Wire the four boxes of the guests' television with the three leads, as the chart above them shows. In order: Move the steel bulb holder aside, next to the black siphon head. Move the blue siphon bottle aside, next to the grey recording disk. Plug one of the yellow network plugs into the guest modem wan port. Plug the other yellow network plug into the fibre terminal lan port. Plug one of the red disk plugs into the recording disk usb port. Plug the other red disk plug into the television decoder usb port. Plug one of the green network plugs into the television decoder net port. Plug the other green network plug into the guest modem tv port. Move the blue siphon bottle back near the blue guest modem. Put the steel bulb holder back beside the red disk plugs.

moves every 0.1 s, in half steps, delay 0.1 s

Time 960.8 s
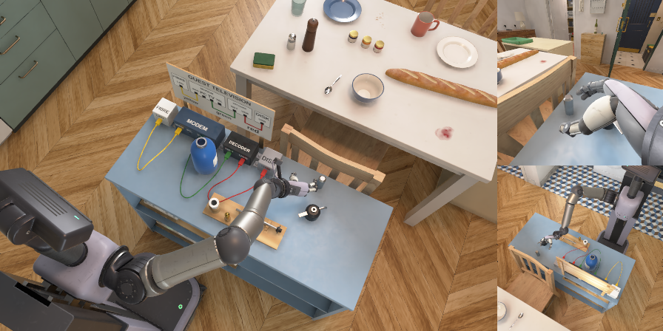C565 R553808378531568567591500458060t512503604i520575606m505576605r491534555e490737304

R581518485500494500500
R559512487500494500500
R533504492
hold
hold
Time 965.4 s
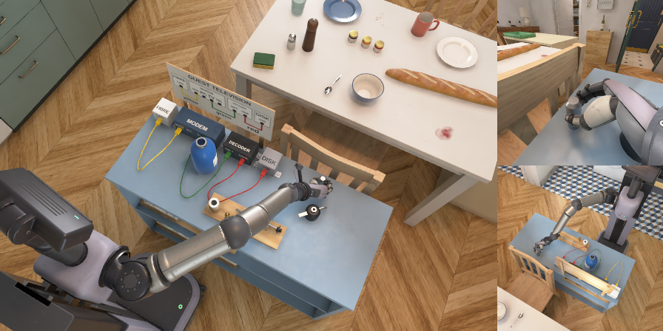C565 R570824383528568567592500461022t513521604i520555605m505555605r491534550e491756317

R498486500
R498472498r500501498
R496456498
R496442496
R494434497
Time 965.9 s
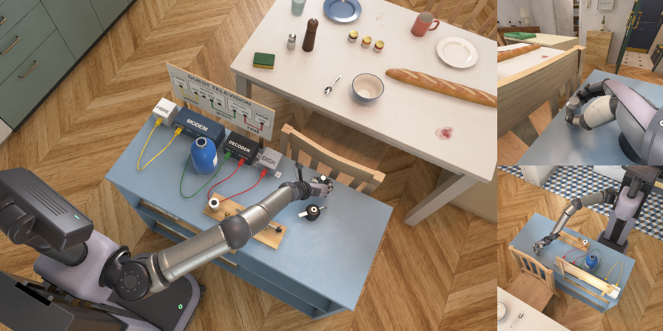C565 R570821383528568567592500461022t513521604i520556605m505555605r491536547e491754316

R483436494
R466446488e503450459
R443462478
R420476469
R401488465
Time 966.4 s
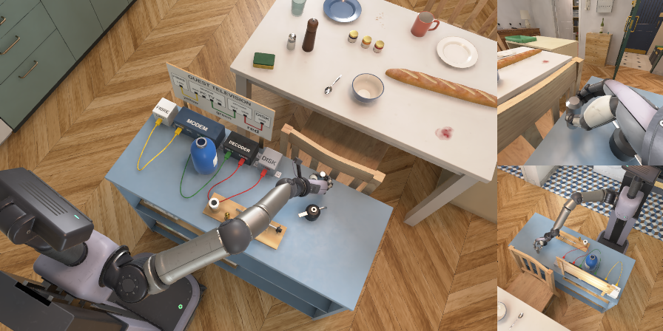C565 R566811381528568567592500461022t513521604i520556605m505555605r491536547e491744310

R391494462
R385496467
R385498477
R384498493
R385498511
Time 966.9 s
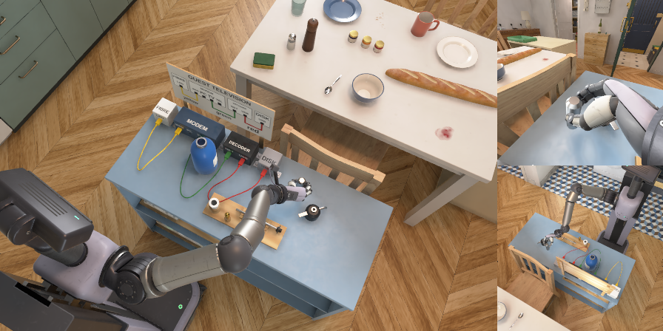C565 R546809375528568567592500461022t513521604i520556605m505555605r491536547e491736298

R386498525
R387498533
R387500537
R388500541
R391500547e479494561
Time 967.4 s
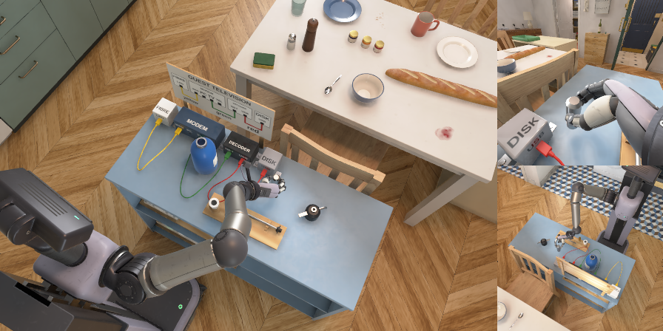C565 R524809379528568567592500461022t513521604i520556605m505555605r491536547e488732302

R397502552
R409508551
R427516545
R447528532
R470540520
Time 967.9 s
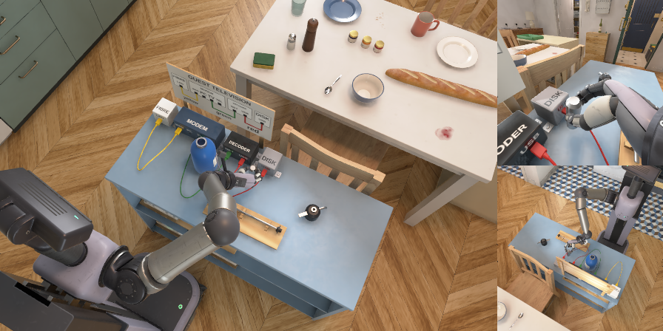C565 R505810388528568567592500461022t513521604i520556605m505555605r491536547e484732315

R485548510
R494552503
R498548500
R498542498
R496532498t502512497i500495499
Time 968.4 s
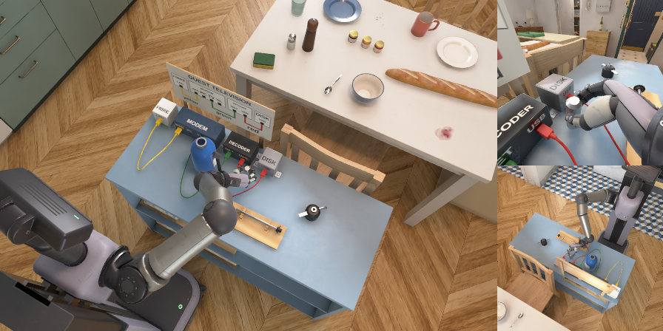C565 R501819391528568567592500461022t513521604i520556605m505555605r491536547e482737322

R498520498
R498512498
hold
hold
hold
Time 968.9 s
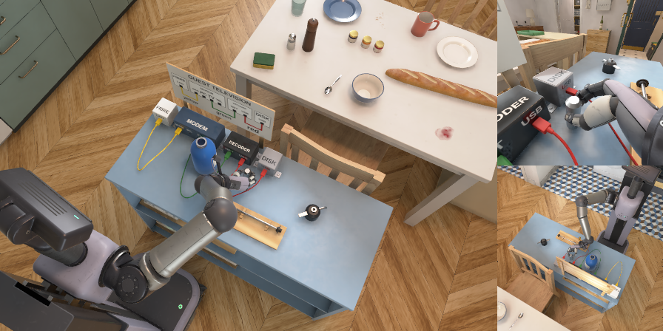C565 R501824391528568567592500461022t514521604i520556605m506555605r491536547e482740324

Rt501509498i499496499m499495498
R496498500t500503500i500499500m500498500
Rt500499500i500501500m500501500
Rt500498500i500502500m500502500
Rt500497500i500503500m500503500
Rt500496500i500504500m500504500
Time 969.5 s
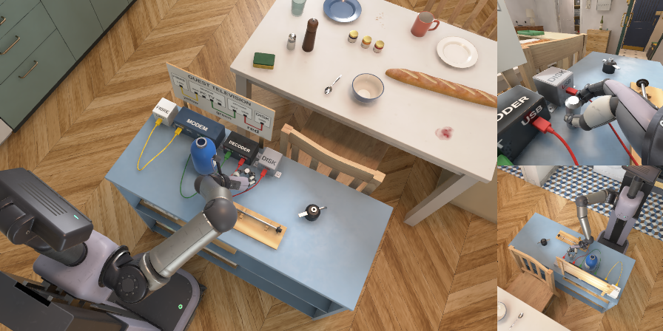C565 R501824391528568567592500461026t514519605i520557605m505557606r491536547e482740324

Rt499490500i500511500m500513500r500499504
Rt499492500r500498505
Rr500498506
Rr500499505
hold
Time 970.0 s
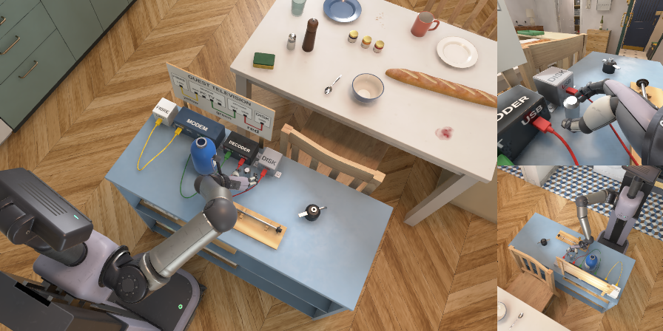C565 R501824391528568567592500461047t513510605i520568605m505569606r491534552e482740324

hold
Rr500500501
R498490498m500499500
R495480494
R492464487
R489450477
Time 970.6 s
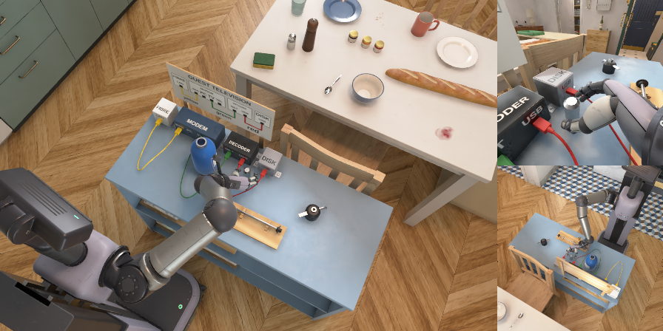C565 R501823391528568567592500461048t513509605i520569605m505570606r491533555e482740324

R484438464
R480428452500498498500
R480416448498494500500
R484404449496488500500
R489394453494484501500
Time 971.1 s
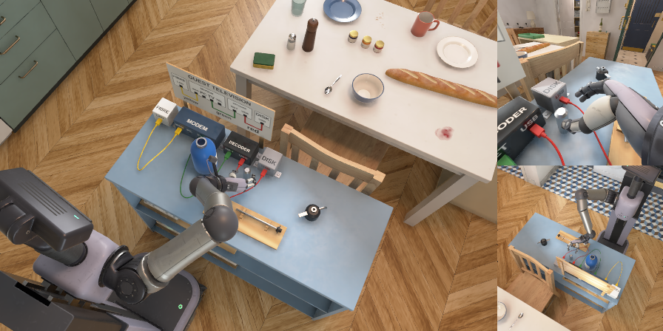C565 R499812384528568568593500462048t513509605i520569605m505569606r491533555e483731314

R491388455494482501500
R491386455492482503500e493456370
R493388457492482503500
R494404462494482503500
R495424472496486500500e498500410
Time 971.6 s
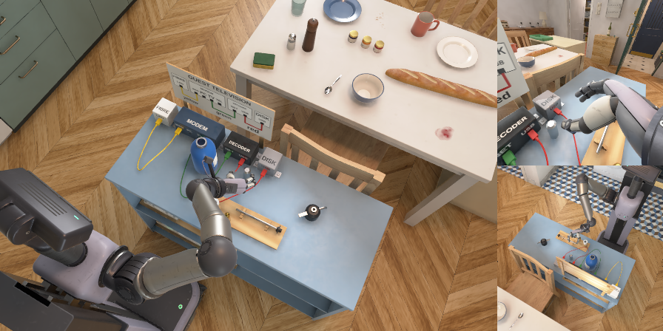C565 R497790374519572567596500473048t513509605i520569605m505569606r491533555e482720291

R494452485e502508443
R497476492498496500500e503508471
R498490498e501504490
hold
hold
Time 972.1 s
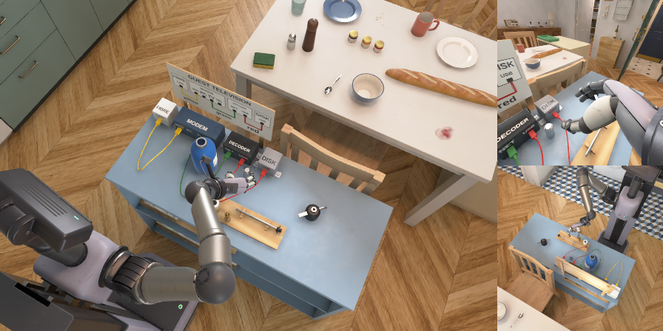C565 R496780371514573567598500480048t513509605i520569605m505569606r491533555e482720279

hold
hold
hold
R500500502
hold
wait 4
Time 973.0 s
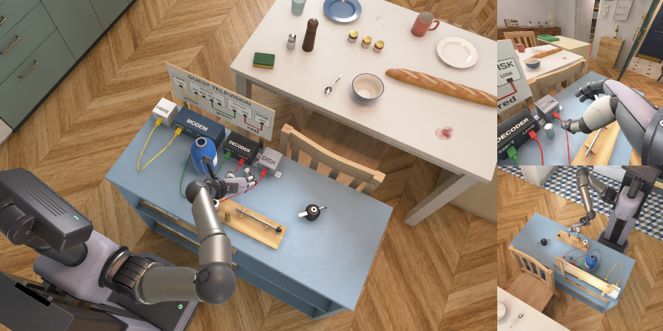C565 R497780371514573567598500480048t513509605i520569605m505569606r491533555e482720279

hold
hold
hold
hold
hold
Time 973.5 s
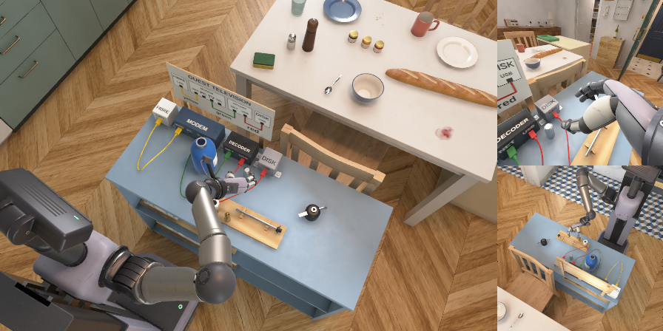C565 R497780371514573567598500480048t513509605i520569605m505569606r491533555e482720279

done
